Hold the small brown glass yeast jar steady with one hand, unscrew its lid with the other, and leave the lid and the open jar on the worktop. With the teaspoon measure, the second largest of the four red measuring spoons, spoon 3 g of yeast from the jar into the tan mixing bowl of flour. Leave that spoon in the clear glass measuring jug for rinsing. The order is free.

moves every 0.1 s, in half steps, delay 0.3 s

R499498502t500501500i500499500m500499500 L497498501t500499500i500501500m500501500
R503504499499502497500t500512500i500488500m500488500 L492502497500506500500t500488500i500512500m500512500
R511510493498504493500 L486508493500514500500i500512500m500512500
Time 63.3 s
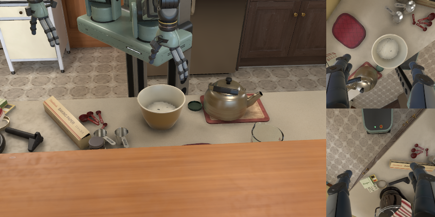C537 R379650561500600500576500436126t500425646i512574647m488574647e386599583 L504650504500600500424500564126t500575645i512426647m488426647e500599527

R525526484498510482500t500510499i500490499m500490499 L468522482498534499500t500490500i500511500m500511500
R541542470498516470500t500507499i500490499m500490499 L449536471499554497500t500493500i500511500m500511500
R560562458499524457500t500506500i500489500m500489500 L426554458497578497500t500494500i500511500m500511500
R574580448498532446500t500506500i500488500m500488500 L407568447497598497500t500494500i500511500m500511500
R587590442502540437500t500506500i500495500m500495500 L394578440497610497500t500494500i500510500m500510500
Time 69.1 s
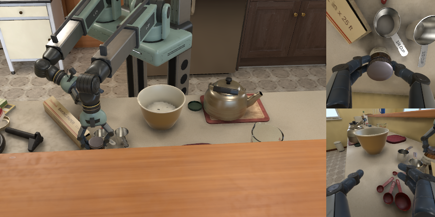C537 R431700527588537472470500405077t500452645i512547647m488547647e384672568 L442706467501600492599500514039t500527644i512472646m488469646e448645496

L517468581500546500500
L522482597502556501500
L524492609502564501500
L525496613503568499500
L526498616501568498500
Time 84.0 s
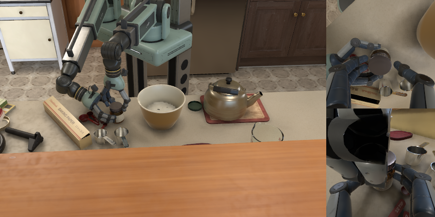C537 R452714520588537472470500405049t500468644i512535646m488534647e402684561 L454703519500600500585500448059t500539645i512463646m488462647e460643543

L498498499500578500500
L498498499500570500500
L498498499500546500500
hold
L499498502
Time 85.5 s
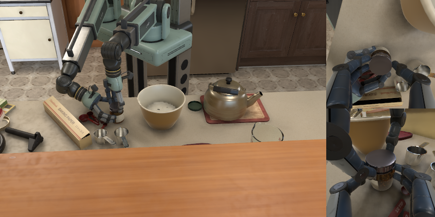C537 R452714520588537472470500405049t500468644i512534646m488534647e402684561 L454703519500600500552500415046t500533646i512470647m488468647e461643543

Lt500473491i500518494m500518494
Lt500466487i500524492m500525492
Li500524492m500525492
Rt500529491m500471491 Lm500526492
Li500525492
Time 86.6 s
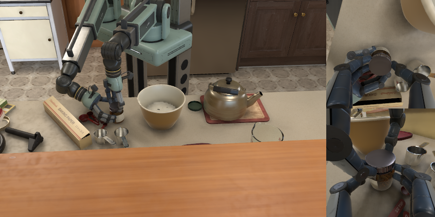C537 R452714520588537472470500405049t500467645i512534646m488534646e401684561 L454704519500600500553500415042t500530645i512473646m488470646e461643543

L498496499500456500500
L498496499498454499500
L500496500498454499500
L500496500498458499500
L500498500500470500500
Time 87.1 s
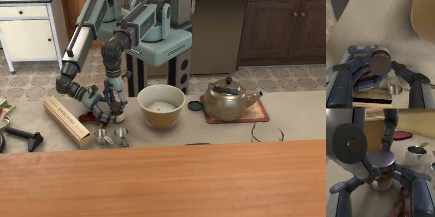C537 R452714519588537472470500405049t500467645i512534646m488534646e401684560 L454703519500600500571500430042t500530645i512472646m488470646e461643543

hold
hold
hold
hold
L499496502500474500500
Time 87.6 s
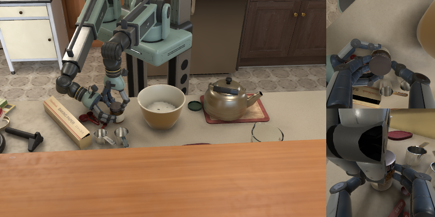C537 R452714519588537472470500405049t500467645i512534646m488534646e402684560 L454704519500600500585500447042t500530645i512472646m488470646e461643544

L499496502500446500500
L499496502500412500500
L499496502500390500500
L497496501501376498500
L497496501501370498500
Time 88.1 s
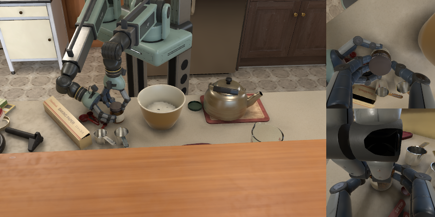C537 R452714519588537472470500405049t500467645i512534646m488534646e402684560 L454703519499600500592501462042t500530645i512472646m488470646e461643544

L498496499501368498500
L498496499498366499500
L498496499498366499500
L500496500500366500500
L500496500500366500500
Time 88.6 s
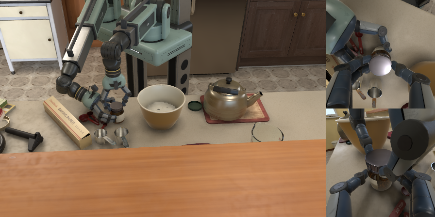C537 R452714520588537472470500405049t500467645i512534646m488534646e402684560 L453703520500600500590500544042t500530645i512472646m488470646e460643544

L501496498500366500500
Rt500531490m500473492 L501496498500366500500
L501496498500366500500
L501496498500366500500
L501496498500368500500
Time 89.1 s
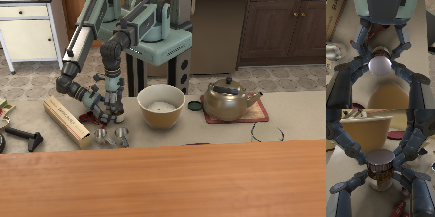C537 R452714520588537472470500405049t500467645i512533646m488533646e402684561 L453703519500600499520501598042t500530645i512473646m488470646e460643544

L500496500500368500500
L502496501500368500500
L502496501500366500500
L502496501500366500500
Rt500532489i500474492 L502496501500366500500
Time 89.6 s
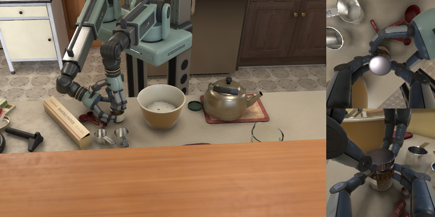C537 R452714520588537472470500405049t500467645i512533646m488533646e402684561 L453703519500600500434500575042t500530645i512473646m488470646e460643543

L502496501500366500500
L501496503500366500500
L501496503500366500500
L501496503500368500500
L501498503500372500500
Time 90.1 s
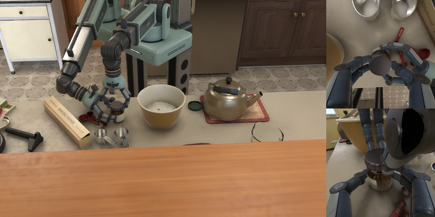C537 R452714520588537472470500405049t500466645i512533646m488533646e402684561 L454703519500600500400500493042t500530645i512473646m488470646e460643543

L501498503500388500500
L499498502500412500500
L499494502500444500500
L499490502
L499488502
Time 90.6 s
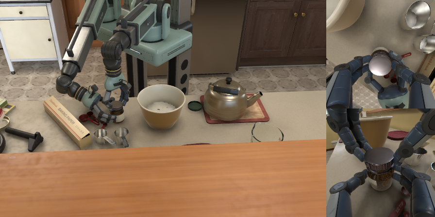C537 R452714520588537472470500405049t500466645i512533646m488533646e402684561 L454703519500600500440500420042t500530645i512473646m488470646e461643543

hold
hold
hold
hold
L500494500
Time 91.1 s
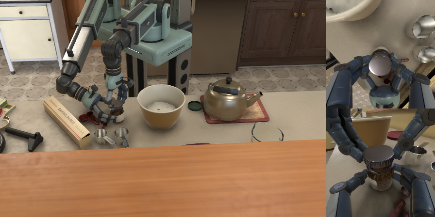C537 R452714520588537472470500405049t500467645i512533646m488533646e402684561 L454701519500600500455500410042t500530645i512473646m488470646e461642543

L500488500
L499480491500506500500
Rt500525493i500480495m500480495 L499476480500516500500
Rt500509499i500493499m500493499 L500476453500538500500
Rt500499500i500501500m500501500 L502480424500560500500
Rt500497500i500503500m500503500 L504488391500586500500
Rt500496500i500505500m500505500 L504498365500604500500
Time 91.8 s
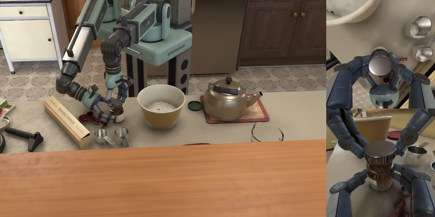C537 R452714520588537472470500405050t500466645i512533646m488533646e402684561 L454699517500600500451500413042t500530645i512473646m488470646e461639540

Rt500487500i500513500m500513500 L505506351498618499500
Rt500489500i500510500m500511500 L506508345498622499500
R495494502t500493500m500507500 L506510345498626499500
R487488506 L505510346498622499500
R473476509 L507520360500612500500
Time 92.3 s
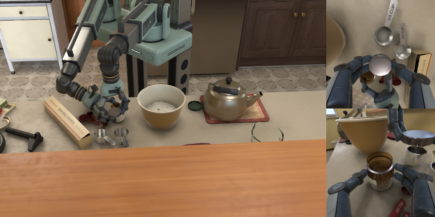C537 R452714520588537472470500405063t500460646i512540646m488539646e402684561 L455697497500600500413500451042t500530645i512473646m488470646e460638521

R461466513502500501500 L504530378500598500500
R450458516508502501500 L503548411498572499500
R444456518519504505500t500506500i500494500m500494500 L502562441497548501500
R446460514541510511500t500512500i500488500m500488500 L502572471497526501500
R450468514562516516500t500512500i500488500m500488500 L500572487
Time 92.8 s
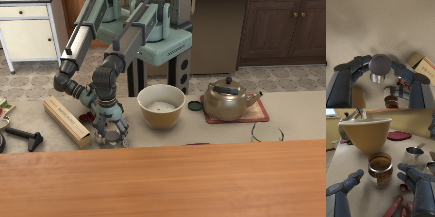C537 R449712521588538472470500405076t500453646i512546646m488546646e399682562 L456701467500600501404500529042t500530645i512473646m488470646e460641492

R458474510581526523500t500512500i500488500m500488500 L499560497
R463482508593536530500t500512500i500488500m500488500 L498544499
R468486507598548536500t500512500i500488500m500488500 L499528502
R470488506598558542500t500513500i500488500m500488500 L499516502t500476492i500519494m500520494
R470488506592570546500t500513500i500488500m500488500 Lt500492499i500507499m500507499
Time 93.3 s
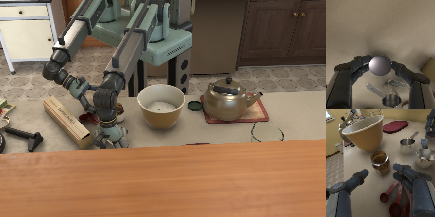C537 R439705524583551478461525411051t500466646i512534646m488534646e393669561 L456714459500600500413500549042t500530645i512473646m488470646e460652484

R470488506584578550500t500511500i500488500m500488500 Lt500501500i500499500m500499500
R469488508572588554500t500506500i500495500m500495500 Lt500503500i500497500m500497500
R469490508563594555500t500504500i500495500m500495500 Lt500504500i500495500m500495500
R471490509552598557500t500504498i500498499m500498499 Lt500510500i500488500m500490500
R472490507541602556500t500508497i500494498m500494498 Lt500508500i500490500m500493500
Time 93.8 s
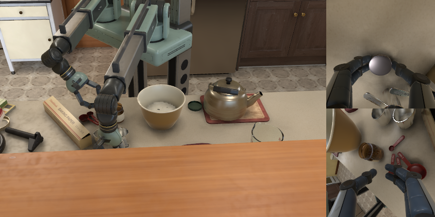C537 R432704525559581494424553463014t500485646i512516647m488516647e400653554 L456719459500600500413500549045t500532645i512472647m488469647e460656484

R474496507531602556500t500502499i500499499m500498499 Lt500505500
R476500508521598552500t500504499i500497499m500496499 Li500498500m500499500
R480510508512582543500t500506497i500495498m500495498 L497488501
R485516505507562532500t500506498 L497478501
R490520503503538520500t500494503i500502502m500502502 L497456501
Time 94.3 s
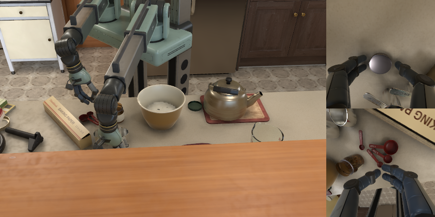C537 R426703527522598499409521537000t500492644i512510645m488510645e413644552 L456719459500600500413500549064t500541645i512460647m488460647e460656484

R495520502502520511500t500492503 L499438502
R497514501m500503502 L499422502
R499506502499504502500 L499420502
Rm500501500 L499432502
L499450502
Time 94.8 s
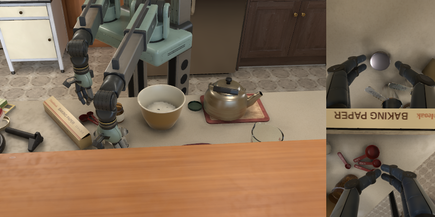C537 R422706527500600501430499571001t500491645i512509646m488509646e422645552 L456713459500600500413500549065t500541645i512460647m488460647e460651485

hold
hold
hold
hold
R497506501
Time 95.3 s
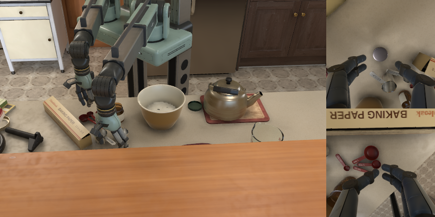C537 R422707528499600501431499573005t500488645i512510647m488510647e422646552 L456701460500600500413500549065t500541645i512460647m488460647e460641485

R498514499
R498530499498500499500
R496538499
R496540499
R497534501
R497526501
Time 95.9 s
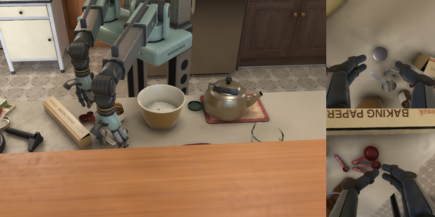C537 R422709527499600501431499573005t500488645i512510647m488510647e422648552 L456701460500600500413500549065t500541645i512460647m488460647e460641485

R499520502 L499496502500502500500t500494500i500506500m500506500
R499514502 L497494508501506504500t500488500i500512500m500512500
R500510500t500504500i500495500m500495500 L496488516501514509500t500488500i500512500m500512500
L493480531504526518500t500488500i500512500m500512500
Rt500504500i500495500m500495500 L490472545504540529500t500488500i500513500m500512500
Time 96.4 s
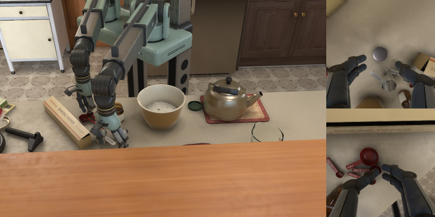C537 R422716527499600500431499573005t500488645i512510647m488510647e421654552 L456701460500600500413500549063t500540645i512461647m488461647e460641485

R499500502t500501500i500499500m500499500 L484464560503554539500t500498500i500502500m500502500
Rt500504498i500497498m500497498 L482458572499564549500t500495499i500505499m500505499
Rt500508496i500494497m500494497 L481456580495570554500t500499500m500502500
Rt500510495i500492496m500492496 L481456582490570556500t500494499i500506499m500505499
R497496501t500509496m500493497 L481456582483568558500t500497500i500503500m500503500
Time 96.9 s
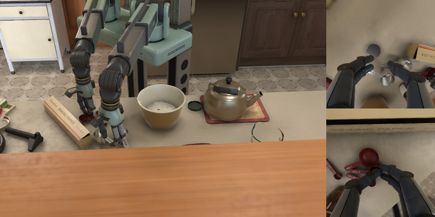C537 R422718527499600500431499573000t500492645i512506647m488506647e422655552 L455698466486599503425488565028t500523645i512478647m488478647e466638489

R497492501 L481456580478566560500i500502500
R497484501t500503499i500497499m500497499 L481456580472564560500t500501500i500499500m500499500
R499474502t500504499i500496499 L482456579467560560500t500497499i500503499m500503499
R499462502499498497500t500505498i500495498m500496498 L479456580461556560500t500501500i500499500m500499500
R498450499499496496500t500506497i500494498m500495498 L479458580454552562500t500497500i500502500m500503500
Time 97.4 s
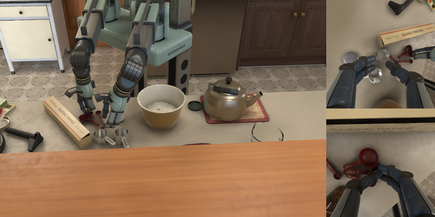C537 R422717527499600500431499573000t500496643i512503645m488503645e421655552 L450689482454588510471474592021t500519645i512482646m488481646e479637501

R492438497500490489500t500507497i500494497m500494498 L479458580450548562500t500494499i500505499m500505499
R488430493500482483500 L479460580446544561500t500491497i500507498m500507498
R480424491497472473500i500494497 L480460578442540560500t500503501i500498501m500498501
R475424487494462464500 L478462577438534558500
R472422483489454455500i500493497m500494497 L481464570440528553500
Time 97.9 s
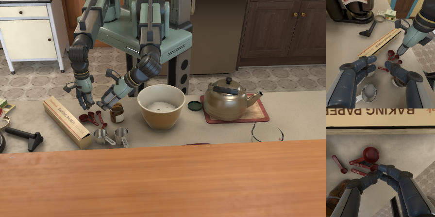C537 R422710527502600500430501571000t500496644i512503646m488503645e420649552 L446680498425565513516498599016t500516644i512484646m488484646e490641515

R470422483484448451500t500501500i500498500m500498500 L484468562447522547500
R468422482478446449500t500499500i500499500m500499500 L487476546459516536500
R468426482473446452500m500499500 L490482533471510526500
R470432483471452457500t500501499
R475442487471460464500 L497494509
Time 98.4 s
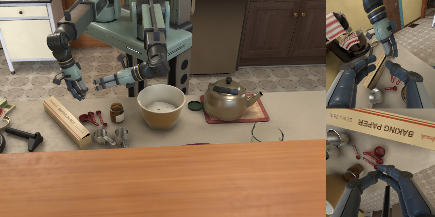C537 R417694524529596498416526547000t500496644i512503646m488503646e401636550 L441672513407535512529549582020t500519645i512482647m488482647e495650532

R482456491476470472500t500502500
R488468493482480480500
R492482497490488488500
hold
hold
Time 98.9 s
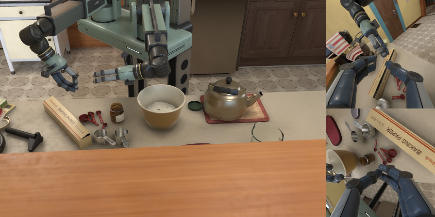C537 R413682521552585494417553516000t500495644i512503646m488503646e387633549 L441670516405528511527559577020t500519645i512482647m488482647e496651534

R497498501500500500500
hold
hold
R500498500
hold
hold
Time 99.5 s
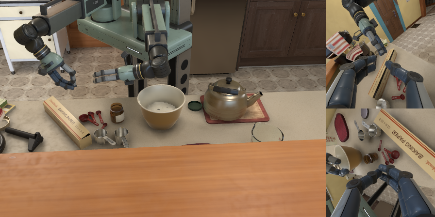C537 R413680520557582493419557510000t500495645i512503646m488503646e384633549 L441670516405528512527558577020t500519645i512482647m488482647e496651534

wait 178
R503502503502504505500t500500499i500499500m500500499
R506506507507510511500t500497500i500503500m500503500
R515512512511520521500t500494500i500506500m500506500
R522518516516528533500t500494501i500507500m500506501
R532526522517540547500
R537532526515548557500
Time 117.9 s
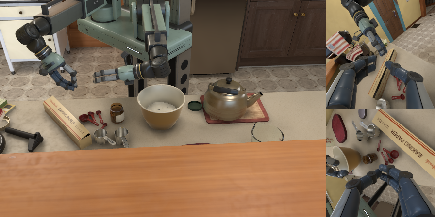C537 R413681521554584493417554513000t500494644i512504646m488505646e386632549 L441670516405528512527558577020t500519645i512482647m488482647e496651534

R542540530509554563500
R543550533500556564500m500501500
R540568530493552561500
R537582526486546555500
R527586518484534543500
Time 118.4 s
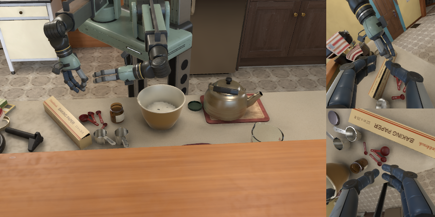C537 R419688525521597491413522543004t500489645i512511646m488510647e405631554 L441670516405528512527558577020t500519645i512482647m488482647e496651534

R519580513486524531500
R508560507489514517500
R501540503
R497520501
hold
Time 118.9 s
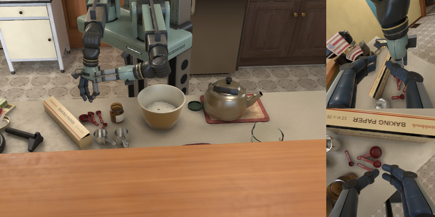C537 R425703529485597483424500565005t500489645i512511646m488510647e430643564 L441670516405528512527558577020t500519645i512482647m488482647e496651534

hold
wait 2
R498506499
R496516499
R495530496502498501500
R492538493501498503500
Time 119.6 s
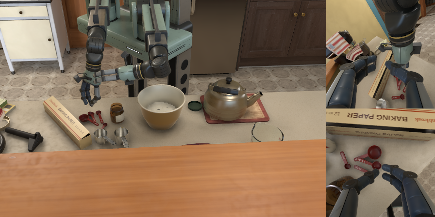C537 R425707529483597481425499566005t500489645i512511646m488510647e432648566 L441670516405528512527558577020t500519645i512482647m488482647e496651534

R492538493
R493534495
R492526497
R494520498
R494516498
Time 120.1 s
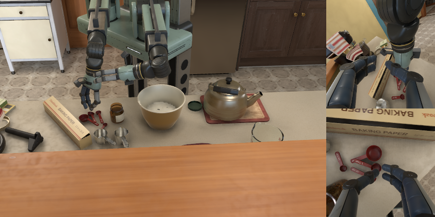C537 R424713528482597482425498566005t500489645i512511646m488510647e432653564 L441670516405528512527558577020t500519645i512482647m488482647e496651534

R496510499t500505500i500496500m500495500
hold
R498502499i500495500m500495500
Rt500499500i500499500m500499500
Rt500502499i500498499m500497499
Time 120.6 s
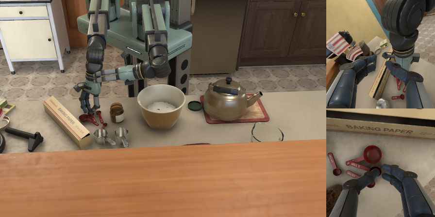C537 R423718527482597482425498566003t500490645i512510646m488510647e431656564 L441670516405528512527558577020t500519645i512482647m488482647e496651534

Rt500506497i500496497m500495497
Ri500495498m500494497
hold
Rt500505498
hold
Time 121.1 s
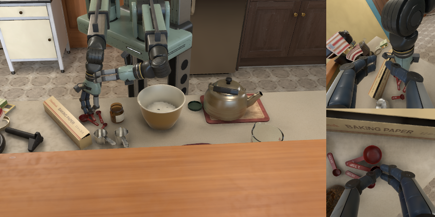C537 R423718527482597482425498566000t500494645i512507646m488506647e431657563 L441670516405528512527558577020t500519645i512482647m488482647e496651534

Rt500503499i500498499m500497499
R499496502
R499494502
R499488502
R497480501m500497499
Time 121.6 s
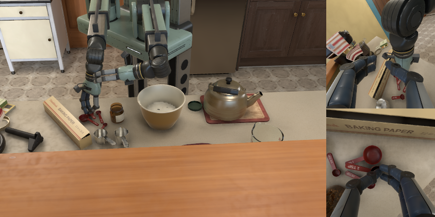C537 R423718527482597482425498566000t500495644i512505646m488505646e431657563 L441670516405528512527558577020t500519645i512482647m488482647e496651534

R498468499t500503499i500498499
R498456499503498499500t500504499i500497499m500497499
R496446499504494495500t500504498i500496499
R492438497507488492500t500504498m500496498
R486436493511476483500t500505498
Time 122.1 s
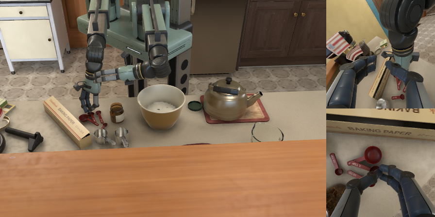C537 R423715527482597482424498566000t500496644i512505645m488503646e431655564 L441670516405528512527558577020t500519645i512482647m488482647e496651534

R481436489513464475500
R478438485514454467500
R475440482512448462500t500502499i500498499m500498499
R473442482508444460500t500501500i500499500m500499500
R473442482502442458500
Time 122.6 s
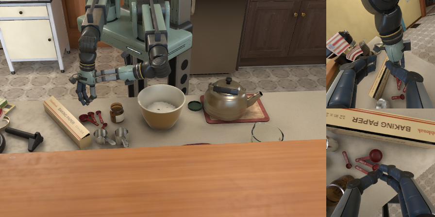C537 R421703526493599486416502554000t500496644i512505646m488503646e422642559 L441670516405528512527558577020t500519645i512482647m488482647e496651534

R472444483496442458500t500501500
R474444484490442458500
R473448486483444458500m500498499
R475450487479444458500
R477454487476450461500
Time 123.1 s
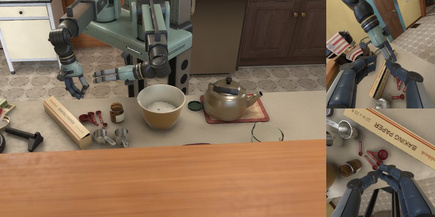C537 R418693523521597493405523523000t500496645i512505646m488504646e407635552 L441670516405528512527558577020t500519645i512482647m488482647e496651534

R481458489476456466500
R484468492480466473500
R489478494485476482500
R494486498
hold
